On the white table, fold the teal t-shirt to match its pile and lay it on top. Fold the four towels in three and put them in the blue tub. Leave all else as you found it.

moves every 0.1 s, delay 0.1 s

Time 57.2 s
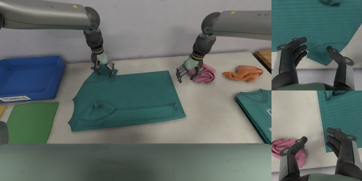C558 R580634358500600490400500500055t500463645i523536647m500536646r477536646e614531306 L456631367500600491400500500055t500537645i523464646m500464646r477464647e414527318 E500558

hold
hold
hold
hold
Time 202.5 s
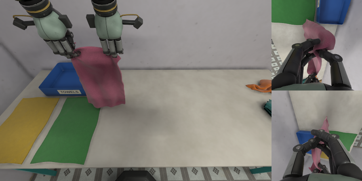C548 R485553354500594534501534406000t500502640i523494641m500512648r477500644e550483290 L444553354500594535500465594000t500504642i523501642m500486647r477496644e393492275 E500548

hold
hold
hold
hold
hold
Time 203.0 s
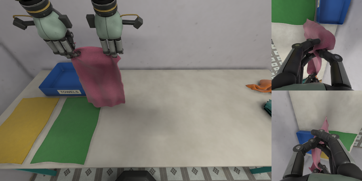C548 R485553354500594534501534406000t500502640i523494641m500512648r477500644e550483290 L444553354500594535500465594000t500504642i523501642m500486647r477496644e393492275 E500548

hold
hold
hold
hold
R508500506502501500500 L506499506501500500500
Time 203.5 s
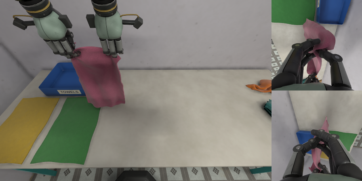C548 R485553354500594534501534406000t500502640i523494641m500512648r477500644e550483290 L444553354500594535500465594000t500504642i523501642m500486647r477496644e393492275 E500548

R514500512503501500500 L512499512502499500500
R519500516503501501500 L516500516503499501500
R521500518504501501500 L518500518504500501500
R521500520504500500500 L519500519504500500500
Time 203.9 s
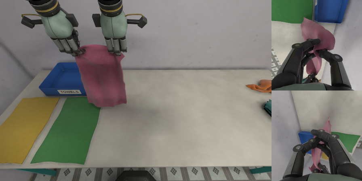C548 R490553359500593537500537407000t500502640i523494641m500512648r477500644e555483291 L449553359500593538500462593000t500504642i523501642m500486647r477496644e398490280 E500548

R520499521505500500500 L518500520505500500500
R520500522505501500500 L518499522505500500500
R521501523505501500500 L519500523505499500500
R522501525505500500500 L520500525505499500500
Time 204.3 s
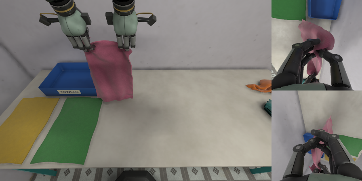C548 R498553369500590543500543410000t500502640i523494641m500512648r477500644e559484293 L457553369500590543500457590000t500504642i523501642m500486647r477496644e405490286 E500548

R523500527505500500500 L520500526505500500500e522499515
R523500527505500501500 L520501526505500500500
R522501527505501501500 L519501527506500500500
R521501528505501500500 L518501527506500500500
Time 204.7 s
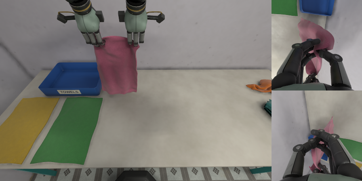C548 R506553380499587549500549413000t500502640i523494641m500512648r477500644e564486296 L465553380500587550500450587001t500504642i523501642m500486647r477496644e414490292 E500548

R520501529506500500500e505506507 L517501528505500500500
R519501528506500500500 L516501528505499500500
R519501528505501500500 L516501529505499500500
R518502528505501500500r500494497 L515502528505500500500
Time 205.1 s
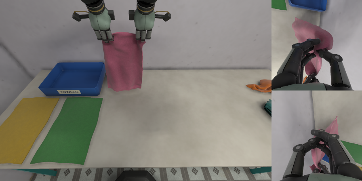C548 R514554393500583556500556417000t500503640i523494641m500511648r477499643e566489298 L473554393500583556500444583000t500504642i523501642m500486647r477497644e423492299 E500548

R515504528505500500500i500499500m500480492r500497499 L515503527505500500500
R514505527505500500500t500511493 L514505526505500500500
R513506526505500500500e505517516 L513506526505500500500
R511507524504500500500t500511493e504519516 L512506525505500500500
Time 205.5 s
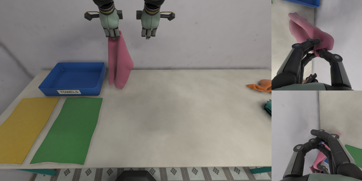C548 R521556405500579561500561421000t500504639i523493641m500512649r477494641e568494303 L479556405500580561500439580000t500504642i523501642m500486647r477498643e432496305 E500548

R511508523504500501500e500516514 L511507523504500500500
R510507522t500510494e498514511 L510508521504500500500
R509506521503500500500t500505498i500503502m500483494r500503502e499517513 L509507520504500500500
R507507518504500500500t500499500i500506503m500487495r500506503e499518514 L507506518503500500500
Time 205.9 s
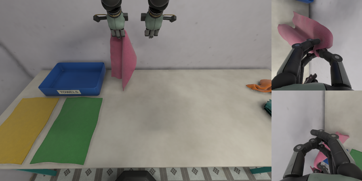C548 R525559416500577564500564423000t500504639i523493641m500512649r477494641e568500308 L484560416500576565500435576000t500504642i523501642m500486647r477499643e439501309 E500548

R506507515503500500500t500494503i500509504m500491497r500509504e499517511 L505506516503500500500
R503509505t500491504i500508504m500493498r500508504 L503510505
R500513494t500494502 L501512493
R499514487i500502501r500502501 L500514487
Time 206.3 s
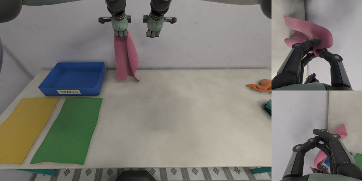C548 R527564421500575566500566425000t500499642i523501645m500511649r477502645e570504310 L485564421499574567500433574000t500504642i523501642m500486647r477499643e441504311 E500548

R499514485 L499514486
R501514485t500498501m500495498 L500515485
R501515484 L500514484e493500500
R501514482 L500513482499500500500e493499499
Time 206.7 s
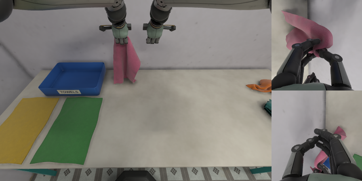C548 R527570416500574567500567426000t500497642i523502646m500509649r477503646e575504310 L486570415500574567500433574000t500504642i523501642m500486647r477499643e436504311 E500548

R500512479499500500500 L500512479e493499499
R500511477498500500500 L499511477499500500500
R499511475498500500500 L500511475498500500500
R500511474498500500500 L500511475497500500500
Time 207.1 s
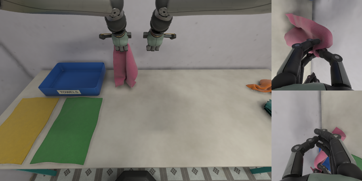C548 R527576407500575566500566425000t500497642i523502646m500509649r477503646e580504309 L486576407500575566500434575000t500504642i523501642m500486647r477499643e432503310 E500548

R500510476497500500500 L500511476497500500500
R501506485 L500506484
R500502494t500498500m500496498
hold
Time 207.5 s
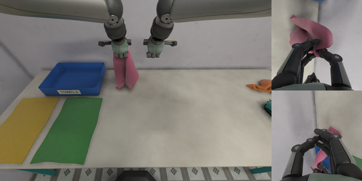C548 R527580399499577564500564423000t500497642i523502646m500509649r477503646e583504308 L486580399500577564500436577000t500504642i523501642m500486647r477499643e429503309 E500548

hold
hold
Rt500499501
hold
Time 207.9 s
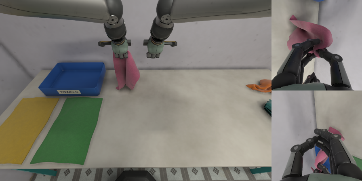C548 R527580399500577563500563423000t500496642i523502646m500509648r477503646e582504308 L486580399500577563500437577000t500504642i523501642m500486647r477499643e429503309 E500548

R499498498
hold
hold
hold
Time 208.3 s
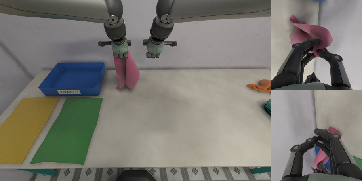C548 R527580399500577563500563423000t500495642i523502646m500509648r477503646e582503308 L486580399500577563500437577000t500504642i523501642m500486647r477499643e429503309 E500548

R500505488499500500500 L500505488499500500500
R500512477498500500500e503499498 L500511477498500500500
R500514473498500500500 L500514473498500500500
R500515474498500500500 L500515474498500500500
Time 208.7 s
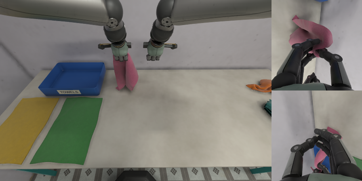C548 R527584393499578562500562422000t500495642i523502646m500509648r477503646e584503306 L486584393500579562500438579000t500504642i523501642m500486647r477499643e427503308 E500548

R500517475497500500500 L500517475497500500500e497502501
R500519476497500500500 L500519476497500500500e498502501
R500520476497500500500 L500519477497500500500e498504502
R501520476497500499500 L500520476497500500500e499506504
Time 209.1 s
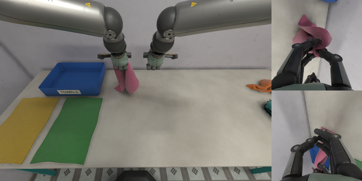C548 R527592383499581559500559419000t500495642i523502646m500509648r477503646e586504307 L486592383500581559500441581000t500504642i523501642m500486647r477499643e425503308 E500548

R501520476497500499500 L500520475497500500500e499506504
R500521475497500500500 L500521475497500500500e499507505
R500522475497500500500 L500522476497500500500e500508505
R500522477497500500500 L500522477497500500500e501508505
